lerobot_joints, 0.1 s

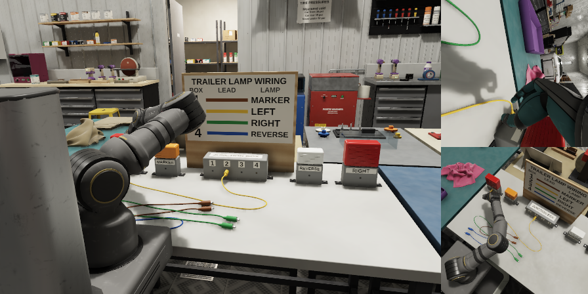R joints 34 68 74 90 136 -38 100, 549 211 78, 46 7 -88, -27 96 -7, 16, tips 13 19 104, 13 60 105, 6 36 62. Torso joints 514. Base. Camera -447 -358 463, 94 20 -29, 21 -98 -3
{"j1.pos": 34.5, "j2.pos": 68.2, "j3.pos": 74.2, "j4.pos": 90.2, "j5.pos": 136.3, "j6.pos": -38.3, "j7.pos": 99.9, "grip.pos": 20, "thumb_x.pos": 13.3, "thumb_y.pos": 19.4, "thumb_z.pos": 104.4, "index_x.pos": 12.9, "index_y.pos": 60.0, "index_z.pos": 105.1, "middle_x.pos": 5.7, "middle_y.pos": 36.2, "middle_z.pos": 61.8, "t1.pos": 513.6, "forward.pos": 0.0, "left.pos": 0.0, "turn_left.pos": 0.0}

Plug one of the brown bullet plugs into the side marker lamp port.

{"j1.pos": 34.5, "j2.pos": 65.0, "j3.pos": 74.7, "j4.pos": 88.8, "j5.pos": 134.9, "j6.pos": -55.4, "j7.pos": 88.7, "grip.pos": 20, "thumb_x.pos": 13.5, "thumb_y.pos": 18.8, "thumb_z.pos": 104.9, "index_x.pos": 13.0, "index_y.pos": 60.2, "index_z.pos": 105.2, "middle_x.pos": 5.7, "middle_y.pos": 36.2, "middle_z.pos": 61.9, "t1.pos": 513.6, "forward.pos": 0.1, "left.pos": 0.0, "turn_left.pos": 0.0}
